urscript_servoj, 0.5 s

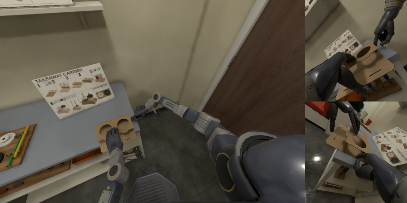R joints 25 51 -75 56 94 -60 -74, 526 -22 -4, 1 15 -99, 5 99 15, 0, tips 33 78 95, 29 115 119, 6 40 64, -10 37 59, -22 37 55. L joints 2 -30 -25 109 -78 -33 74, 401 127 29, 53 10 -84, -83 -15 -54, 96, tips 15 12 123, 21 -106 124, 5 -106 125, -13 -107 122, -29 -105 102. Torso joints 598. Base. Camera 107 -20 658, 64 -16 -75, -24 -97 0
servoj([0.4344, 0.8904, -1.3023, 0.9726, 1.6461, -1.0403, -1.2978]) # right
rq_move(255) # right
set_thumb([0.033, 0.078, 0.095]) # right
set_index([0.029, 0.115, 0.119]) # right
set_middle([0.006, 0.040, 0.064]) # right
set_ring([-0.010, 0.037, 0.059]) # right
set_little([-0.022, 0.037, 0.055]) # right
servoj([0.0395, -0.5208, -0.4373, 1.8966, -1.3579, -0.5758, 1.2832]) # left
rq_move(0) # left
set_thumb([0.015, 0.012, 0.123]) # left
set_index([0.021, -0.106, 0.124]) # left
set_middle([0.005, -0.106, 0.125]) # left
set_ring([-0.013, -0.107, 0.122]) # left
set_little([-0.029, -0.105, 0.102]) # left
set_torso([0.598])
set_base([0.000, 0.000, 0.0000])

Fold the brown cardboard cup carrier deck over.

servoj([0.4213, 0.8980, -1.3188, 0.9652, 1.6222, -1.0357, -1.2798]) # right
set_index([0.028, 0.099, 0.125]) # right
set_ring([-0.010, 0.038, 0.059]) # right
servoj([-0.0439, -0.5236, -0.3948, 1.7839, -1.8609, -0.6149, 1.7969]) # left
set_index([0.021, -0.105, 0.124]) # left
set_ring([-0.012, -0.107, 0.121]) # left
set_little([-0.028, -0.104, 0.102]) # left
set_torso([0.597])
